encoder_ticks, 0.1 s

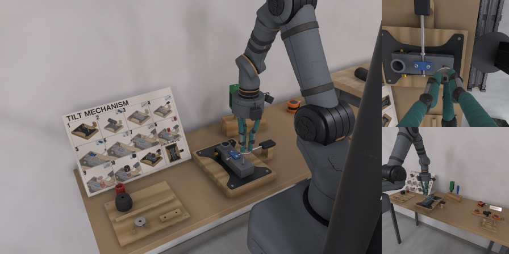R joints 29 -28 23 129 -7 31 -145, 483 -74 147, 1 1 -100, -70 -71 -1, 17. Torso joints 827. Base. Camera -222 477 772, 77 -38 -52, -47 -88 -5
2374,1726,2315,3521,1974,2402,401,17,827,0,0,2048

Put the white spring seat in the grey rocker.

2375,1726,2320,3520,1976,2396,401,9,826,0,0,2048
